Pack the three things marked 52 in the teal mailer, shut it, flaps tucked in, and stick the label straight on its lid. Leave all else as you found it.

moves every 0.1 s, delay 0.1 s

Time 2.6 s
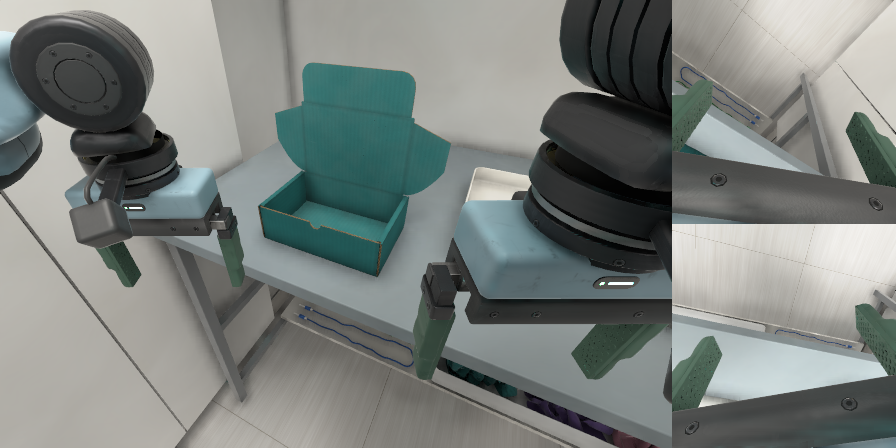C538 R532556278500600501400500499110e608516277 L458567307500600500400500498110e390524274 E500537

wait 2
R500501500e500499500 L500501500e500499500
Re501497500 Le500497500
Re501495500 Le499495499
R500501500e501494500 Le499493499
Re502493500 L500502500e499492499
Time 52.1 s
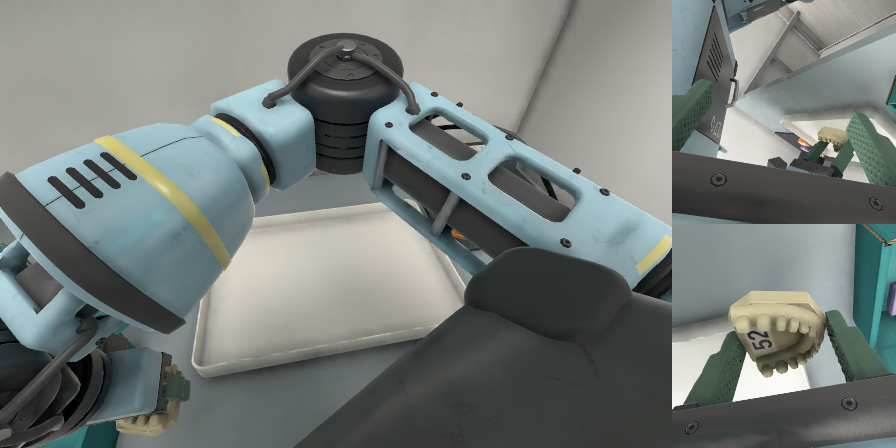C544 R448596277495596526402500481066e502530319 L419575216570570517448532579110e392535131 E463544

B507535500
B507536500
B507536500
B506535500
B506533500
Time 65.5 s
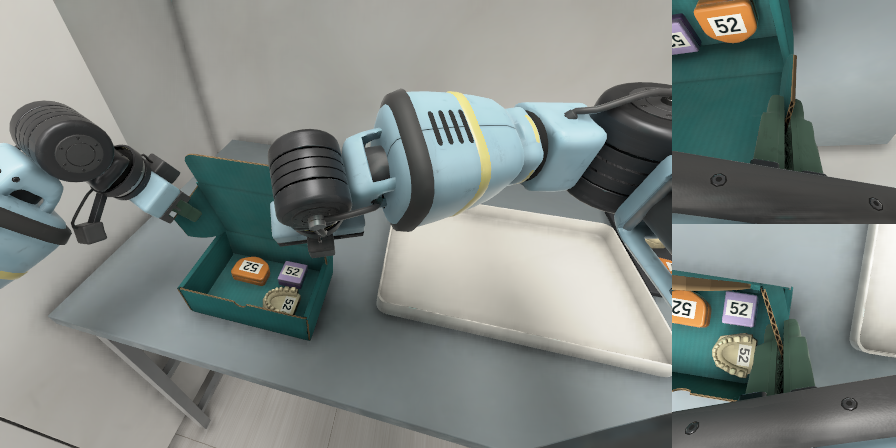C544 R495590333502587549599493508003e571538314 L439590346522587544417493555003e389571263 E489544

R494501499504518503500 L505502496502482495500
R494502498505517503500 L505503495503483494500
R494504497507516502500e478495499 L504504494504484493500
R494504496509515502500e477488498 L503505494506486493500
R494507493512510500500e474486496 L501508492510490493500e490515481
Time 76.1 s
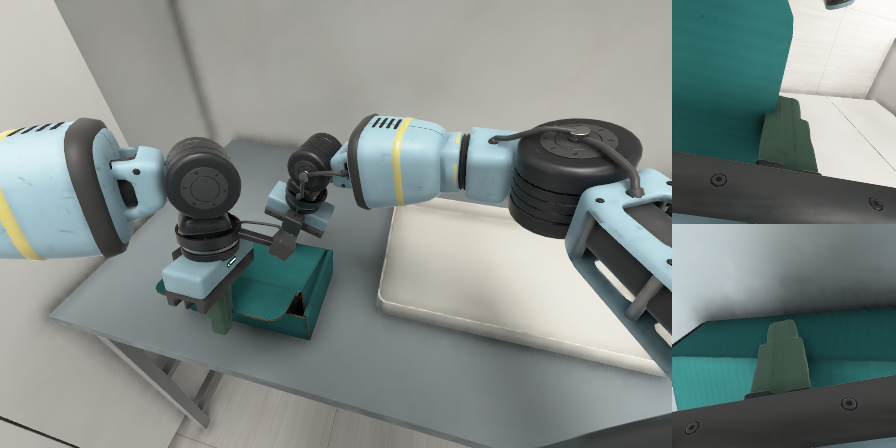C544 R475615355468594511591534476000e560547315 L462600299493596474476473407000e400536276 E489544

L503513514507500498500
L503510515505499498500e502510502
L503509516504499499500
L504507517504500499500
L504505519504500499500
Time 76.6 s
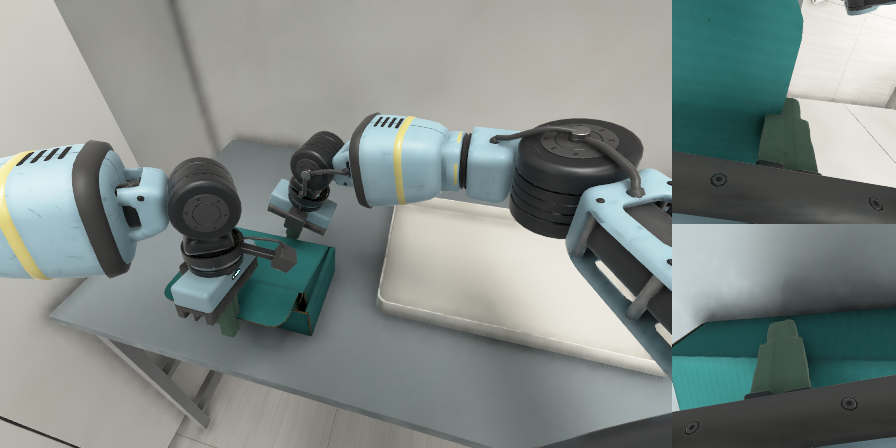C544 R476615357468594513591534476000e560547315 L463606302495598481476481405000e399541276 E489544

L504504518503500499500
L503504514
L504502513502500499500
L504501514504500499500
L504501516505500499500
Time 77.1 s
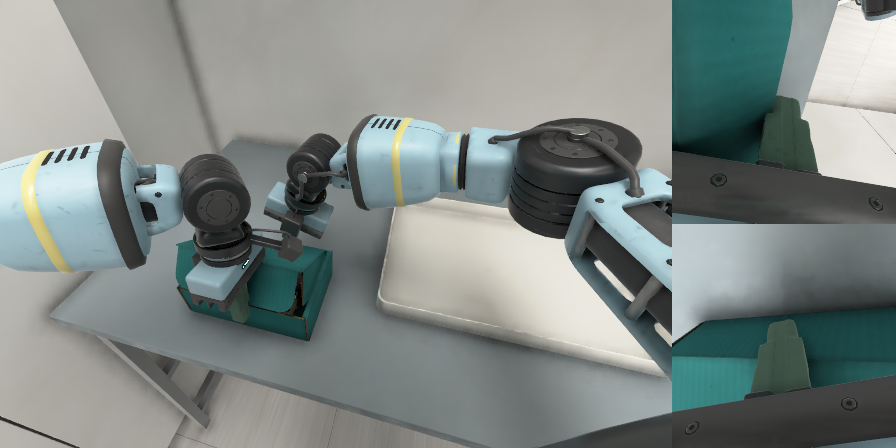C544 R475615354468594511591534477000e560547314 L465608309497599486475486404000e401542277 E489544

L504500517506500499500
L503499513505499499500
hold
L501500502
hold
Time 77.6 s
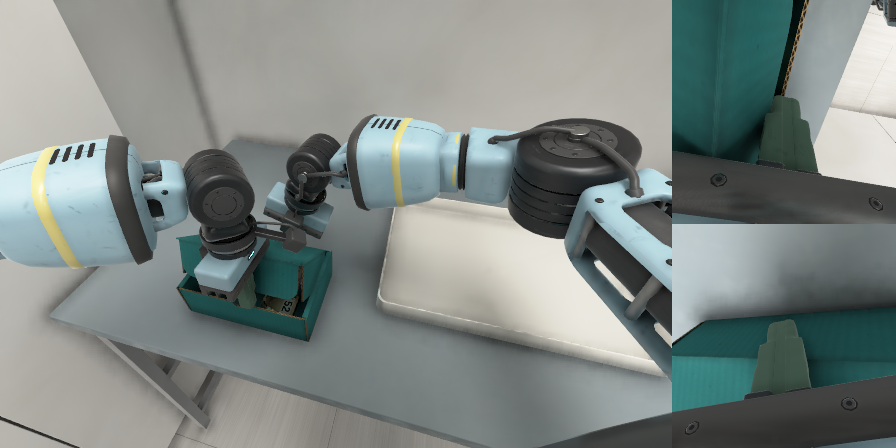C544 R475615354468594511591534477000e560547314 L466608314498600493476493403000e402542278 E489544

hold
L501500503503500499500
L502500507507500498500
L502501510511500497500
L503501512514500496500
L503501512513500497500
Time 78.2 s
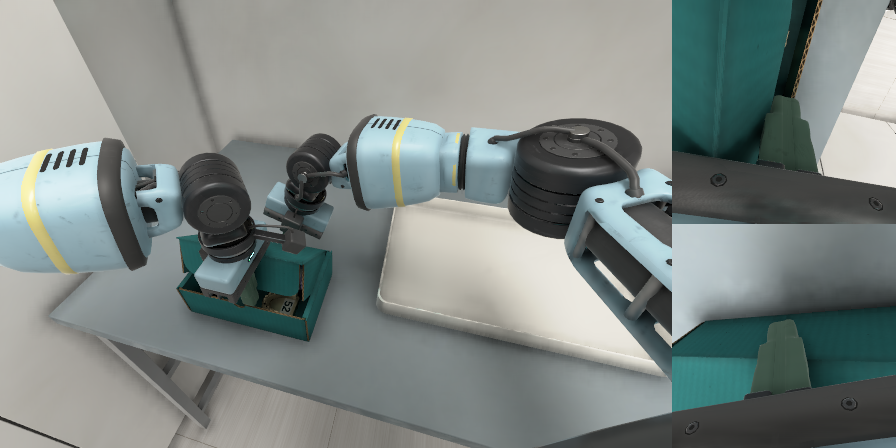C544 R475615354467594510591534477000e560547314 L467609317501600502476503403000e400543277 E489544

L502500510511500497500
L502504506509500497500e493500496
L501510503509500497500
R499495500497499501500 L500515502509500498500
R499487502494497502500 L500517501508500498500
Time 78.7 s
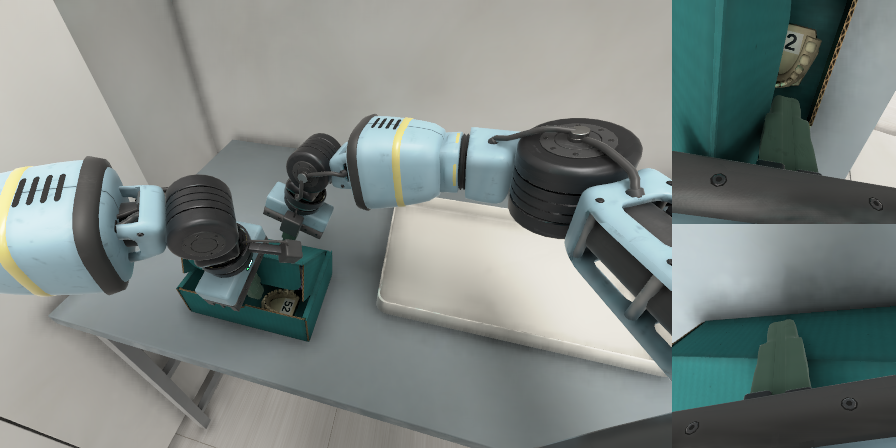C544 R475615354467594510591534477000e560547315 L468611321506597523476524406000e396543275 E489544

R500478500490496503500 L500512501505500498500
R502473494487495503500 L500506501502500499500
R503473482486495504500
R505475470487495504500
R504481464489496503500
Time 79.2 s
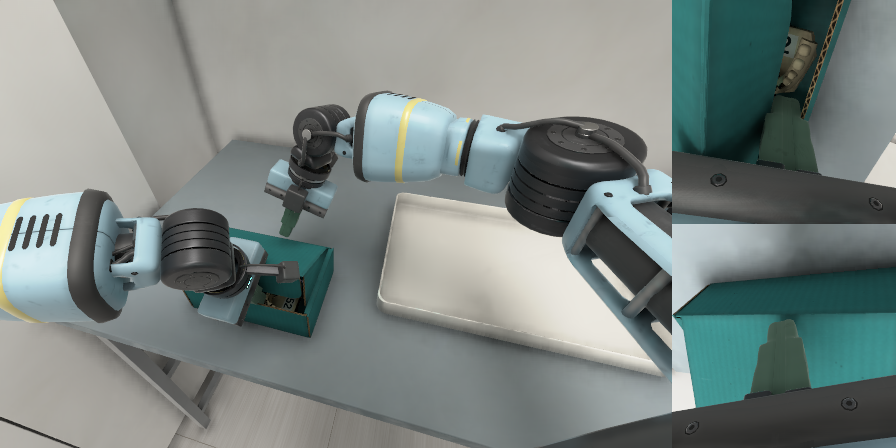C544 R476603351463592490591534477000e561546314 L468615321509594532477533408000e394547273 E489544

R500488463491497502500
R497498469
R496507478
R496512485
R497515489 L500499501
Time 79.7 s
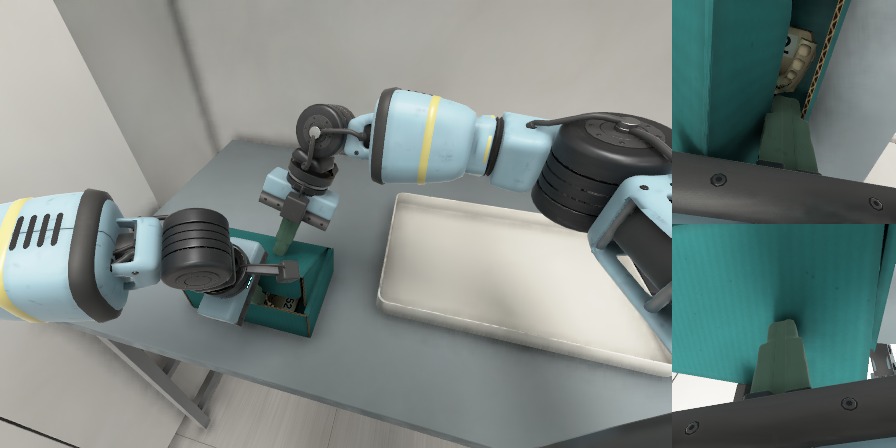C544 R476599334461589477591534477000e568545315 L468616321508595531477532408000e394547273 E489544

R498514492 L499489498501500500500
R499511494 L498476494502500500500
R499512495 L497471489
R499514494 L496476482e489484491
R499516495 L493468474496500501500e490477490
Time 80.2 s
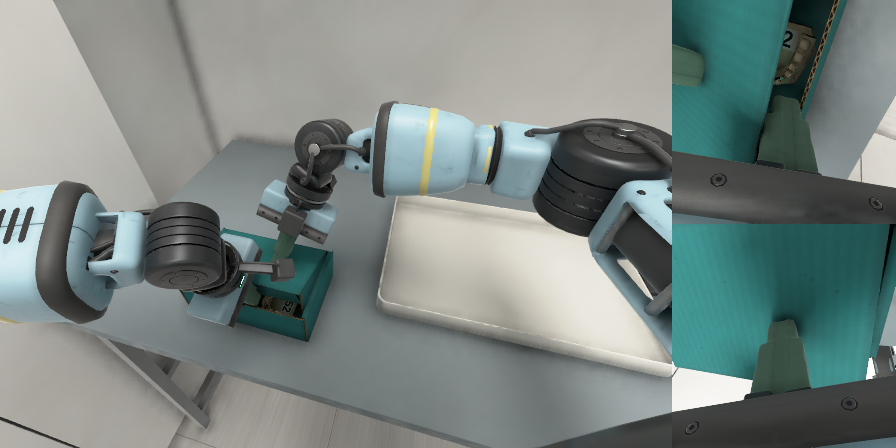C544 R475602331460589478591535476000e568547315 L467609317508594532477533409000e392544271 E489544

R499516496 L491455466488500503500e492470490
R499513498 L493463472488500503500e495477493
R499512498 L498483487e498489497
R500512499 L499497497
R500509500
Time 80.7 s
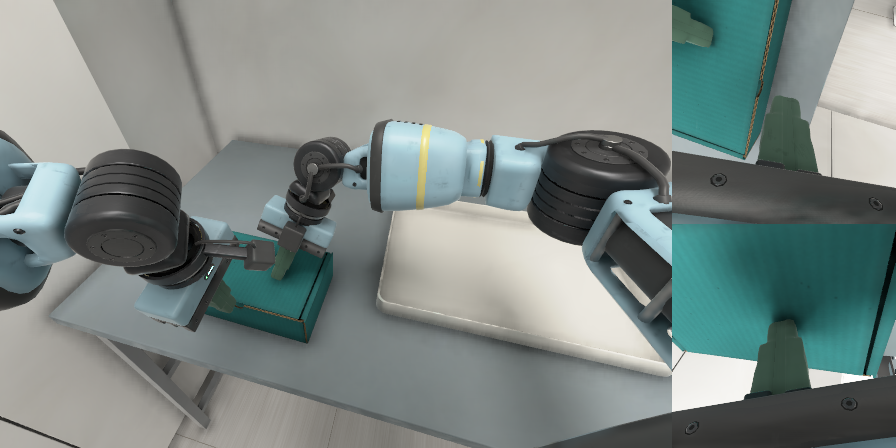C544 R474609330460589477591534477000e568550315 L463593304505598520476521405000e388533267 E489544

R500508500
R500508500
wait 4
L499500502
hold
hold
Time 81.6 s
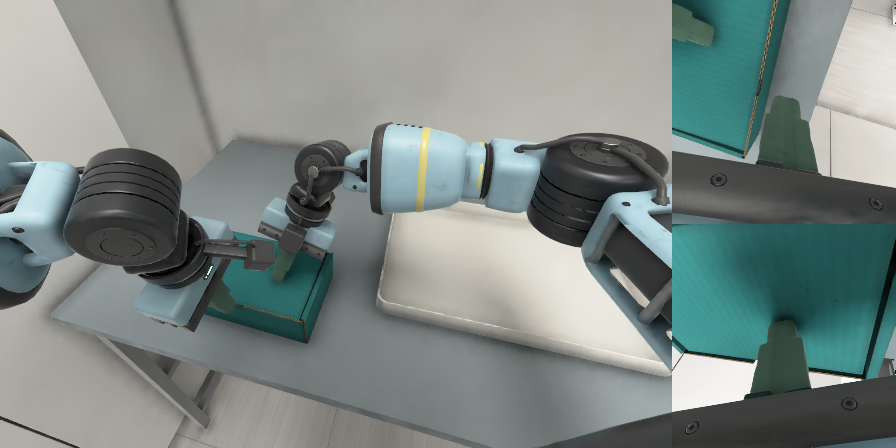C544 R474609330460589477591535477000e568550315 L463594305505598520476521405000e388533268 E489544

R500497500
R502486499
R511475496501499498500e512479499
R524472490504499495500
R540480483508499492500
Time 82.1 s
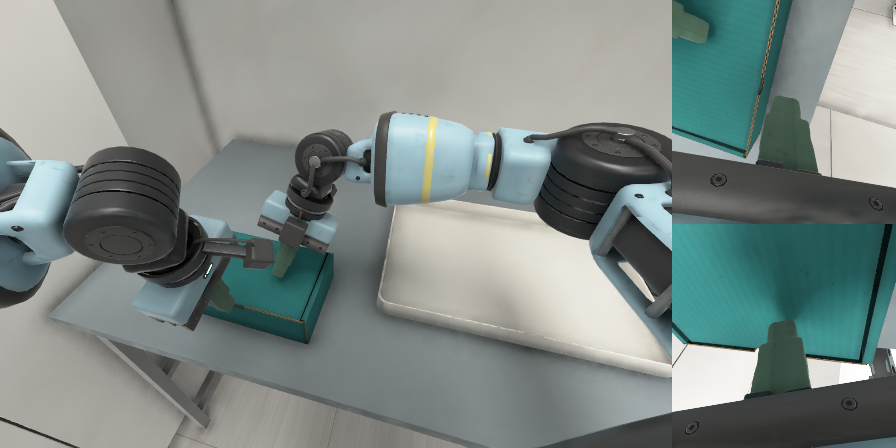C544 R477604328462590477592533477000e570546314 L463593304505598520476521405000e389533267 E489544

R551490479510499489500
R557496477512498485500
R558500477515497481500
R554503478517497479500
R549505480518497477500
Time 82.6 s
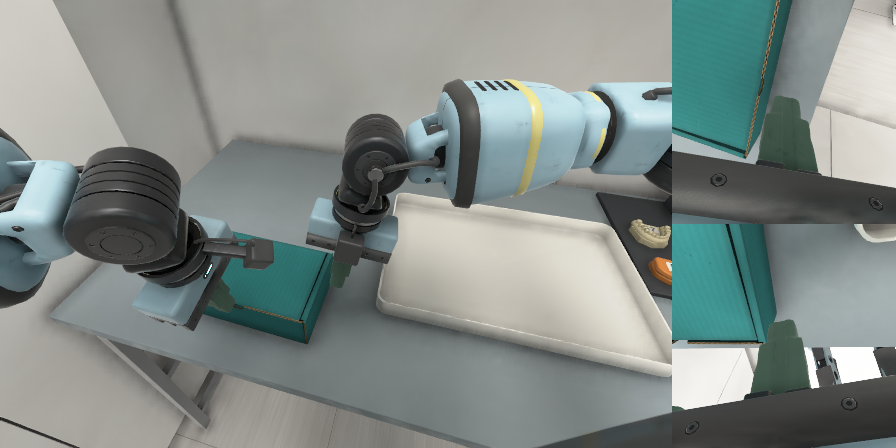C544 R504598318484599497598515485000e588531310 L463594305505598520476521405000e388533267 E489544

R544508482517497476500e488476497
R538510484517497476500
R531511483517497476500
R525512482516497476500
R517513481514498477500
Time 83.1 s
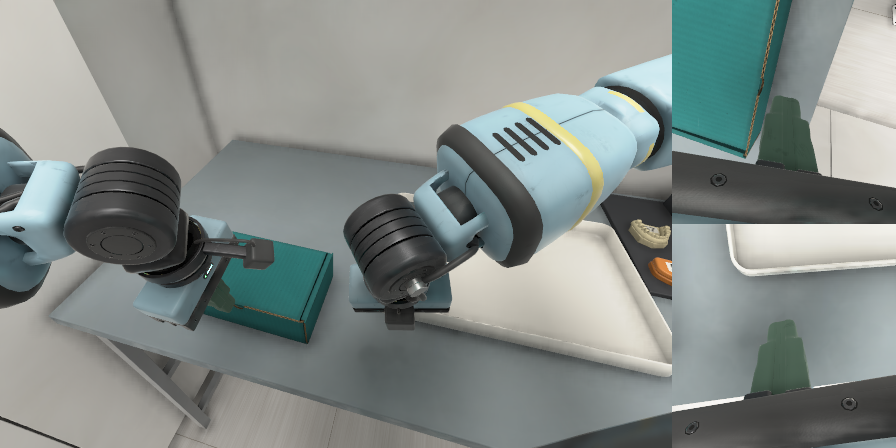C544 R526603308525592530597477489000e580520309 L463594305505598520476521405000e388533267 E489544

R510512481512499480500
R504510483509499485500
R500508487506499491500
R500505493503499496500
R500502497
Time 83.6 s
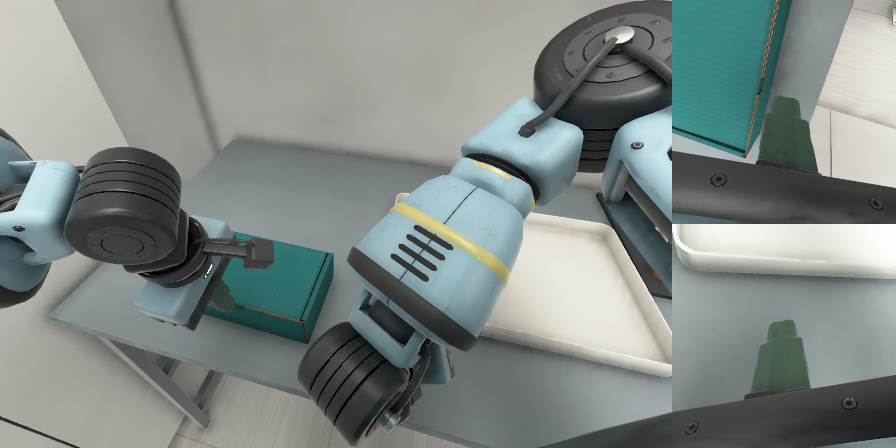C544 R532608298551571549585450484000e553525311 L463594305505598520476521405000e389533267 E489544

hold
hold
L500500500
B501498496
B502496488
B504492479
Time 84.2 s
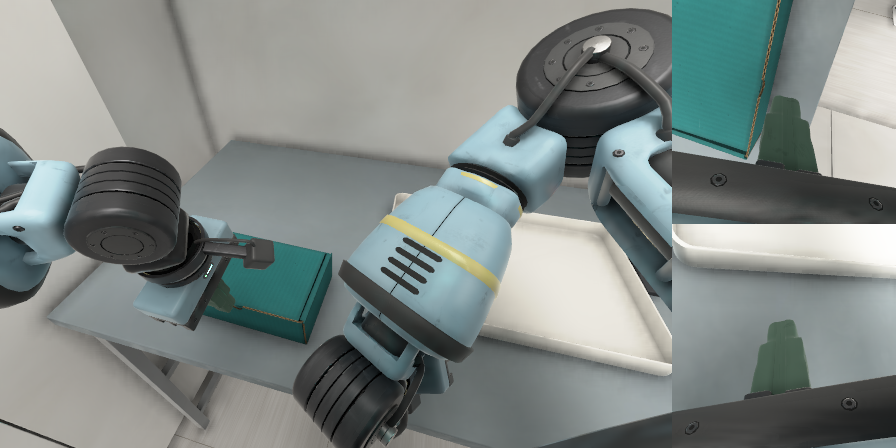C544 R532609298551570549585450484000e551526311 L463594305505598520476521405000e388533267 E489544

B506489471
B507486464
B508483456
B509480449
B510478443
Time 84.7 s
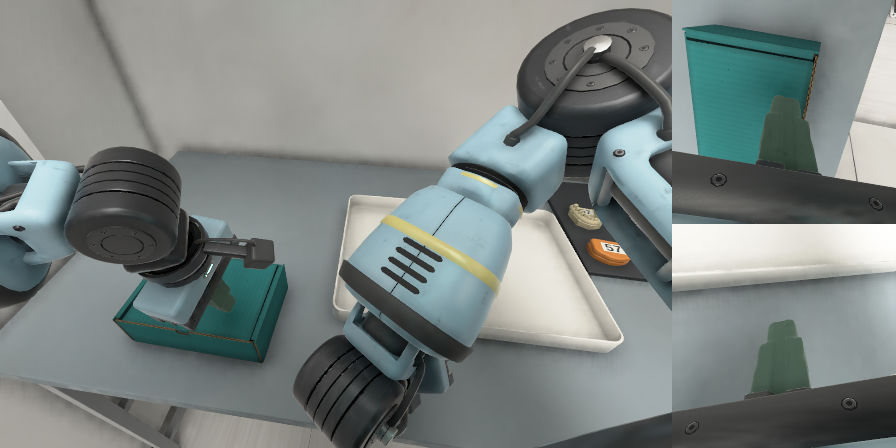C544 R532609298551570549585450484000e549526311 L463594305505598520476521405000e387533264 E489544

B511476437
B512474431
B513472428
B513470425
B514469422
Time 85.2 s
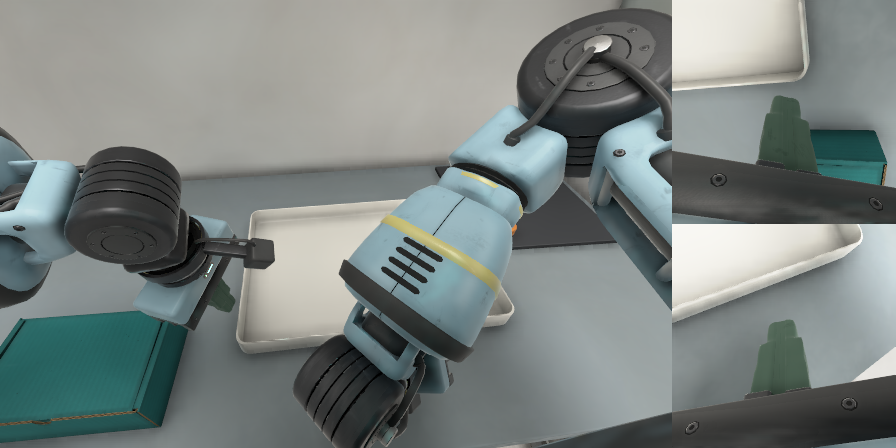C544 R532609298551570549585450484000e548525311 L463594305505598520476521405000e386533263 E489544

B514469419
B513469420
B513468419
B514469420
B514470422
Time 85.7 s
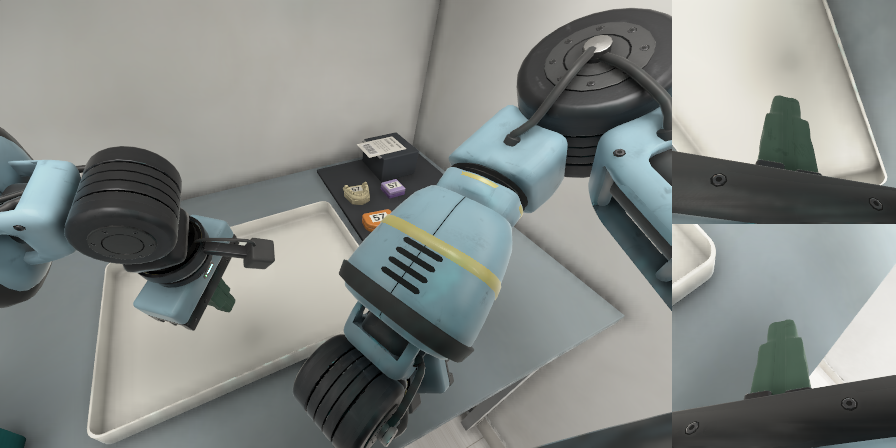C544 R532609298551570549585450484000e547525311 L463594305505598520476521405000e385533262 E489544

B513471424
B512472428
B512474432
B511476438
B510478443
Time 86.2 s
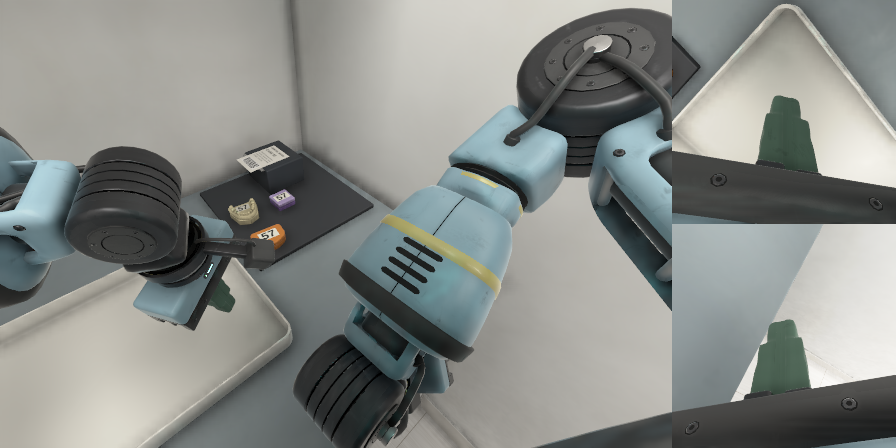C544 R532609298551571549585450484000e548526311 L463594305505598520476520405000e386533263 E489544

B509480449
B508484457
B507486464
B505489471
B504493480
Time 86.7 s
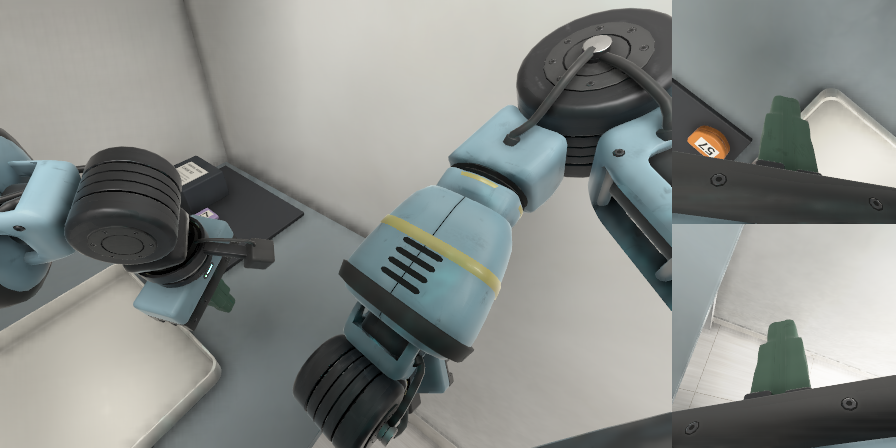C544 R532609298551571549585450484000e550525311 L463594305505598520476521405000e387533265 E489544

B502496489
hold
hold
hold
hold
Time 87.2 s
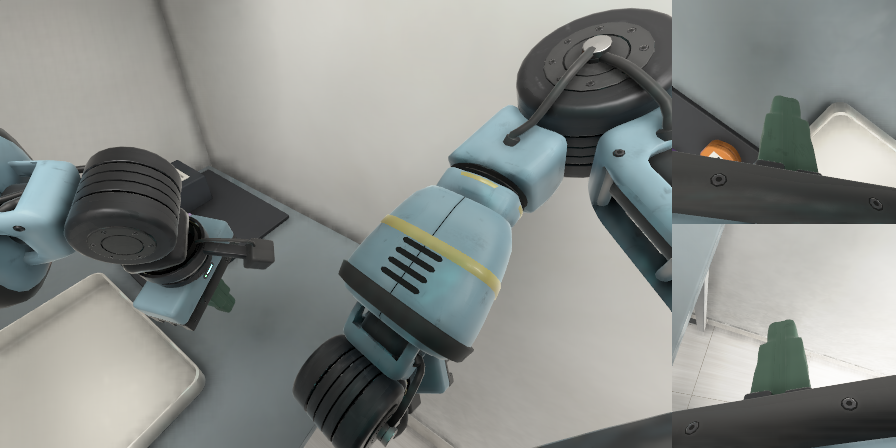C544 R532609298551570549585450484000e552526311 L463594305505598520476521405000e389533267 E489544

hold
L493498508501504503540
L484496518503508506540
L475494528505513511540
L468493536507517515540
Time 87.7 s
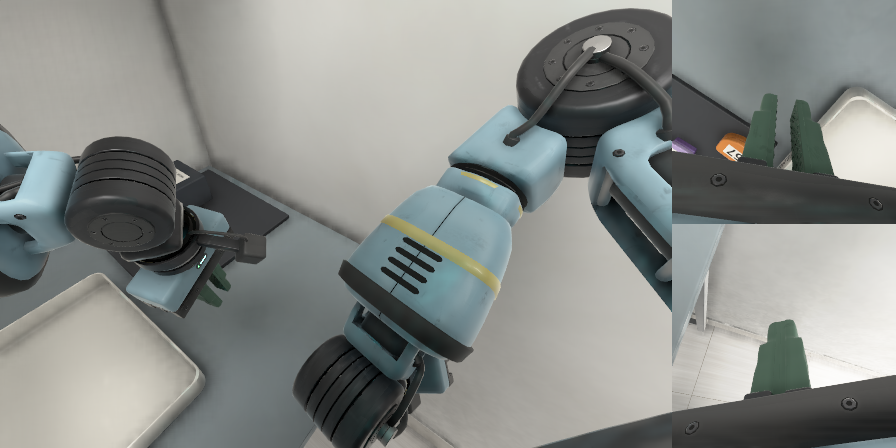C544 R532609298551570549585450484000e552526311 L458593310501597523467521408020e388533267 E489544

L466493538507520518529e502490499
L468494536506522520500e503489500
L471495534505522522500e506492503
L472498531504522523500e507494504
L475498529503521523500e508492504
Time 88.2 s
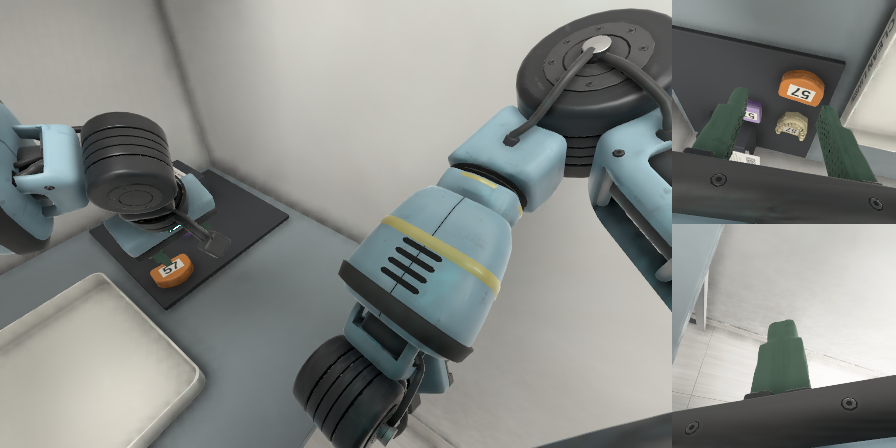C544 R532609298551570549585450484000e552526311 L441590329478590537428510432057e389529267 E489544

L476499528502520524500
L478498527500519525500
L479500525499518525500
L480500525498517525500
L480500524497517526500e514495508
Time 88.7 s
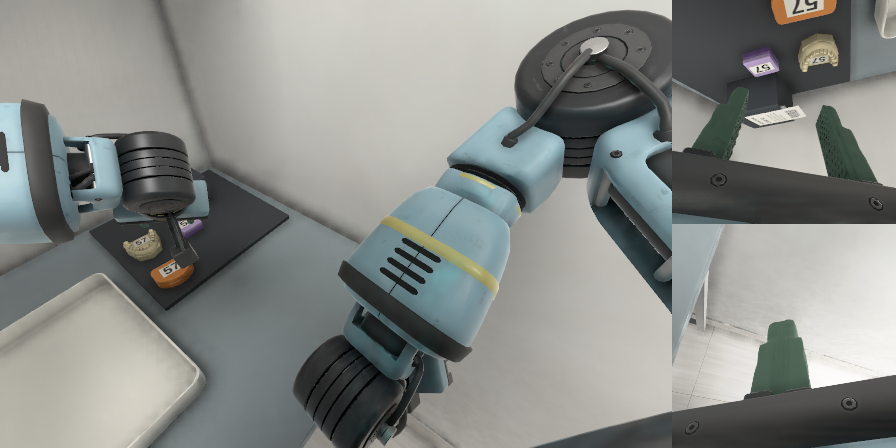C544 R532609298551570549585450484000e552526311 L428590344455575550412472463057e395526270 E489544

L481501523496516527500e519493510
L483501522495514527500e520497511
L484500523494513528500e516507511
L484502523493511528500e512517511
L484503522492510528500e510523511
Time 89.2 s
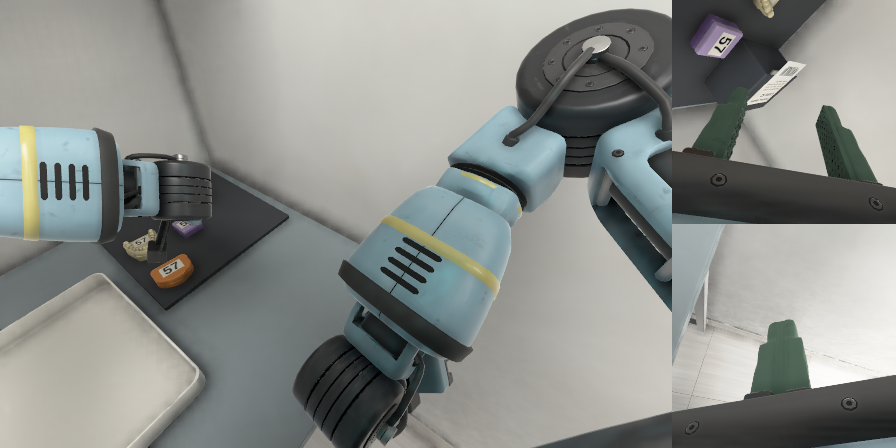C544 R532609298551570549585450484000e552526311 L418590357437552558432427491057e403525276 E489544

L485502523492509528500e509527510
L487503522492507527500e510528509
L489503521492505524500e513523509
L491503519494504518500e511520507
L494502515496502511500e507517504
